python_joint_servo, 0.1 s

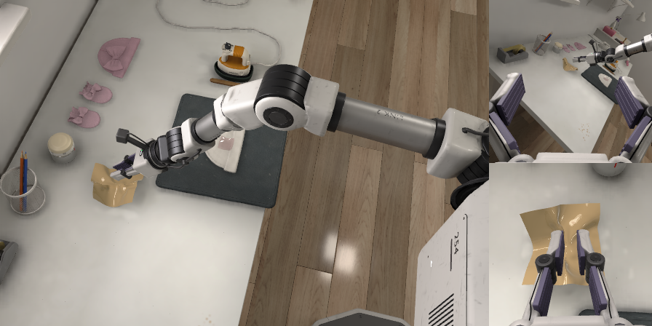R joints 97 3 64 150 -15 22, 804 -260 75, 72 9 -69, 12 -99 0, 14. L joints 133 48 93 65 -65 62, 613 358 360, 53 -85 -7, -75 -50 43, 96. Torso joints 692. Camera 441 356 1229, 5 -53 -85, -97 -22 7
right.servo_j([1.698, 0.061, 1.114, 2.610, -0.262, 0.386])
right.gripper.move(0.014)
left.servo_j([2.319, 0.843, 1.620, 1.127, -1.129, 1.075])
left.gripper.move(0.096)
torso.move(0.692)

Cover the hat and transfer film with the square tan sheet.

right.servo_j([1.651, 0.074, 1.049, 2.360, -0.282, 0.577])
right.gripper.move(0.052)
